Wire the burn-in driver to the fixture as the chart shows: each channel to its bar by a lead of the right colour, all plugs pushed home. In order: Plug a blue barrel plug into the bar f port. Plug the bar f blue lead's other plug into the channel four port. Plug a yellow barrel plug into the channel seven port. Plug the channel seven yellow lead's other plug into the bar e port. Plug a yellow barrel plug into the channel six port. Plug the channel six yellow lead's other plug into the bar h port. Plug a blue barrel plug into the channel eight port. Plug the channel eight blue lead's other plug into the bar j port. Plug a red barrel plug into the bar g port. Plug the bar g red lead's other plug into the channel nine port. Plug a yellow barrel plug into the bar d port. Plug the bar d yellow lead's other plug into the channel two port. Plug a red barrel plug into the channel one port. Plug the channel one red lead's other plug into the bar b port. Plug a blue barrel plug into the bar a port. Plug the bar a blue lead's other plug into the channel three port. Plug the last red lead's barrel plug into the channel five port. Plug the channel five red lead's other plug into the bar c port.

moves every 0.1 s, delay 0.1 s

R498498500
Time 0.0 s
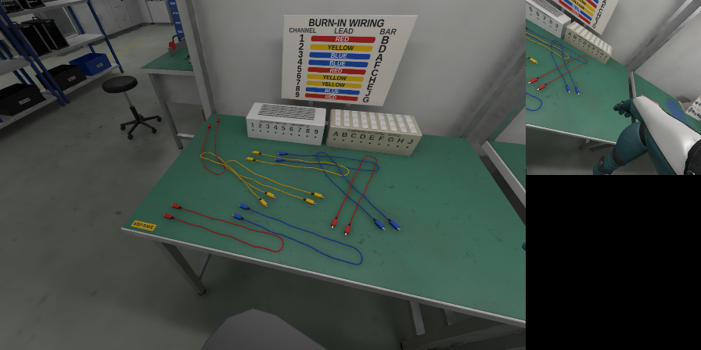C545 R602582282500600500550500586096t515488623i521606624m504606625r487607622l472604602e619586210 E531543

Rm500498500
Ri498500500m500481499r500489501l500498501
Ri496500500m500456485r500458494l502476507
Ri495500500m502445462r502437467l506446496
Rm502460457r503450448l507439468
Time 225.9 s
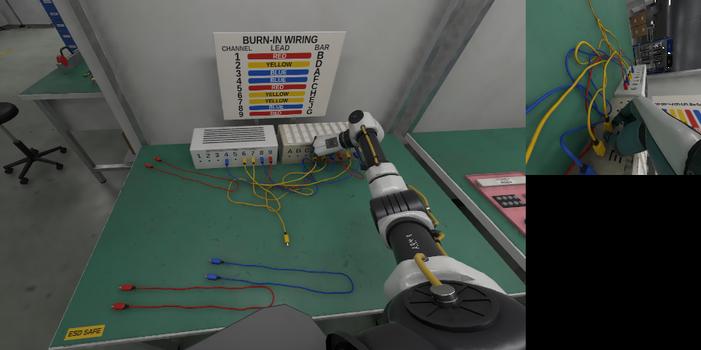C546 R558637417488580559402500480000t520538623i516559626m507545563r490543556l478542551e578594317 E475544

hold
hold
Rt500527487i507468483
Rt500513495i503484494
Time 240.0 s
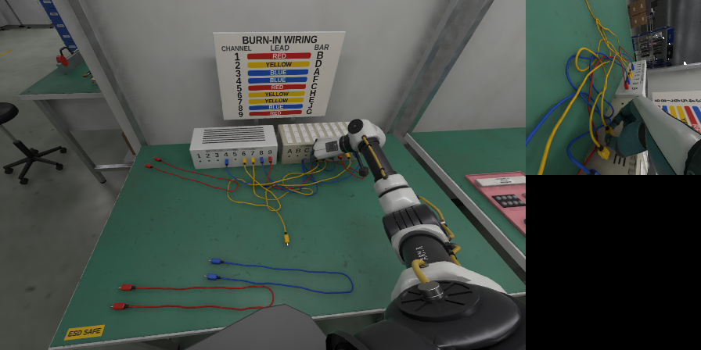C546 R559638413492580559401500487001t515536623i516559625m507545563r490543557l478542551e584597311 E475544

Rt500511496
Rr499501499
R500498501500498500500t501520492i503479491r499500500
R500498502500495500500t504530485i506469483
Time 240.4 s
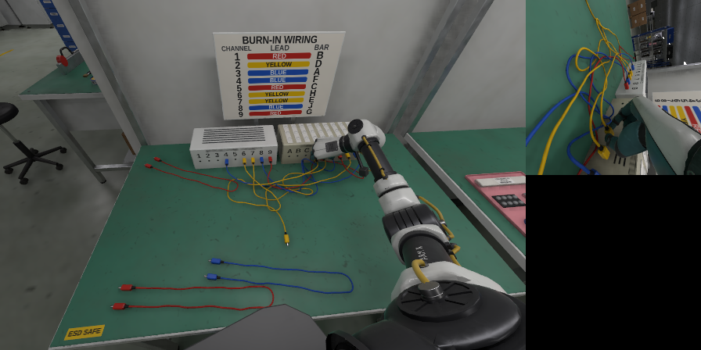C546 R559638413492580559401500486000t515537623i516559625m507545563r490543556l478542551e584597311 E475544

R500498504501494500500t504531485i507469483
R500499505501494500500t504531485i507468483
R499498505500495500500r500501499
R499498505500496500500
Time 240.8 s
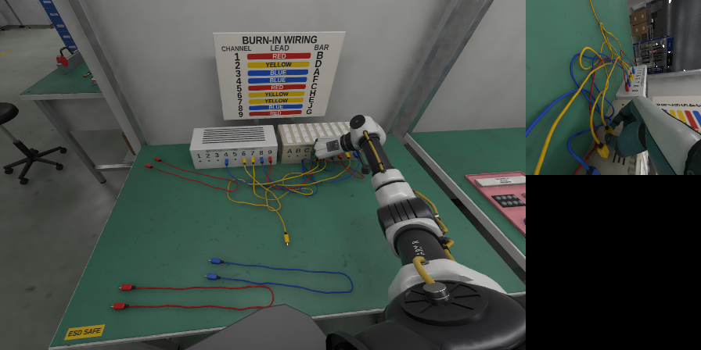C546 R559638414487580559402500478000t516537623i516558625m507545563r489543556l478542551e580595316 E475544

R498498506
R498499506
hold
R499499504
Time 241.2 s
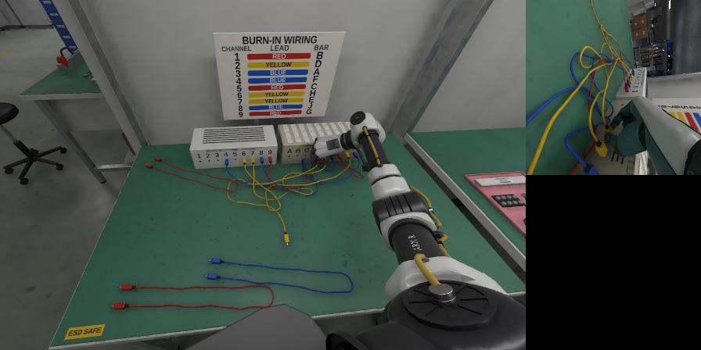C546 R559638416486580558403500476000t517537623i516559625m507545563r490543556l478542551e578593318 E475544

R499498502501502500500t501530485
R499498499501505500500
R499499498501508500500
R499499497500508500500
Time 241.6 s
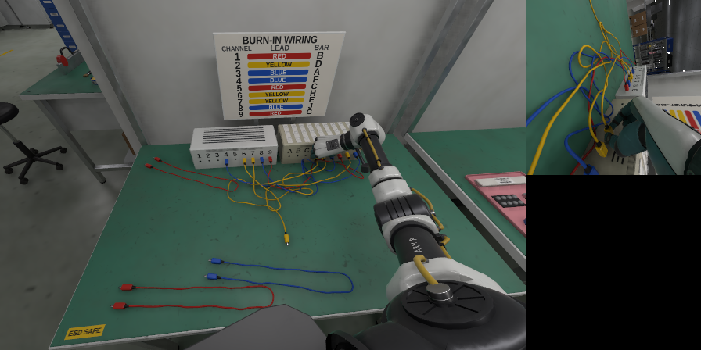C546 R558638415490580559401500483000t516538623i516559625m507545563r490543556l478542551e581595315 E475544

R499498497500506500500
hold
Rt501524489i505474487m499501499
Rt500516494i504481492m500501498r500501499l500501499
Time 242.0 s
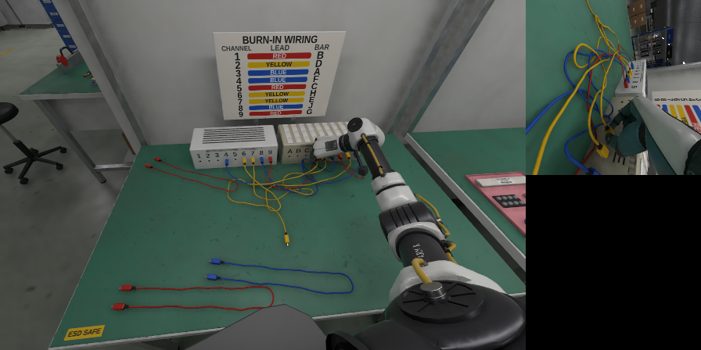C546 R558638414492580560401500487000t515537623i516559625m507545563r490543556l478542551e583597312 E475544

Rt499512496i503485494l500500499
hold
Rt500516494i501481492m500500501
Rt501509497i501490497m500500501
R499498499t501500500i501500500m499500500
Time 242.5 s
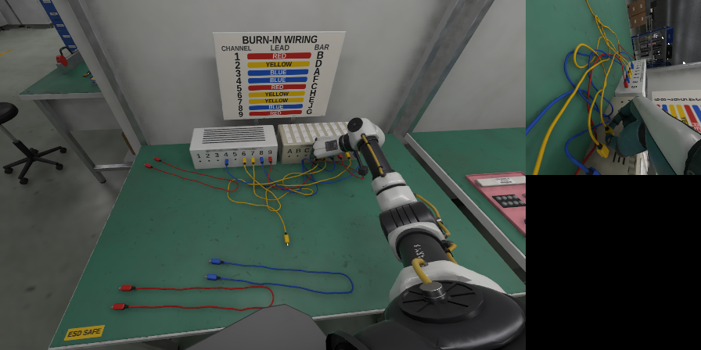C546 R558638414492580560401500487000t514537623i516559625m507545562r490544555l478542550e583597312 E475544

Rt501498500i501502500m500500499
Rt500496500i501503500
hold
hold
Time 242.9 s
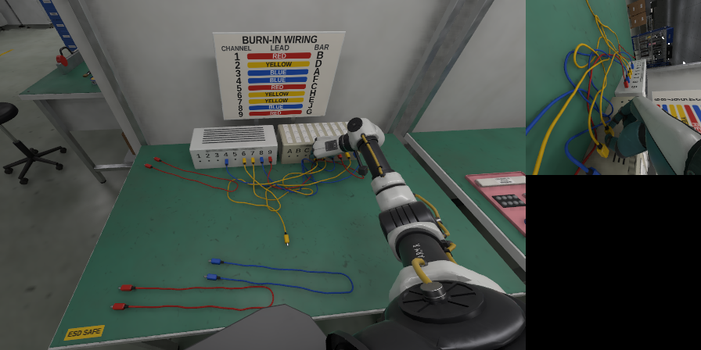C546 R558638414492580560401500487005t515534623i518562625m507545561r490544555l478542550e582597312 E475544

Rt500498500m500499503r500499502l500500501
Rt500498501i498500500m500498507r500498505l500499503
Rt500498501i498501500m500498508r500497507l501498506
R500498498m499499507
